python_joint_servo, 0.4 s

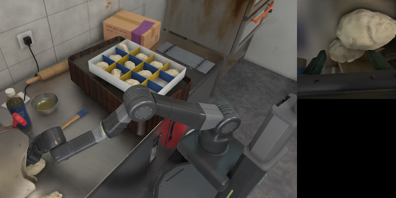R joints -69 72 44 -34 27 47, 465 760 825, 46 50 -73, -74 68 0, 87. Torso joints 403. Base. Camera -266 757 1766, 53 -48 -69, -61 -79 8
arm.servo_j([-1.210, 1.259, 0.771, -0.594, 0.472, 0.827])
arm.gripper.move(0.087)
torso.move(0.403)
base.move(0.000, 0.000, 0.000)

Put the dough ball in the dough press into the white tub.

arm.servo_j([-1.206, 1.290, 0.726, -0.577, 0.480, 0.806])
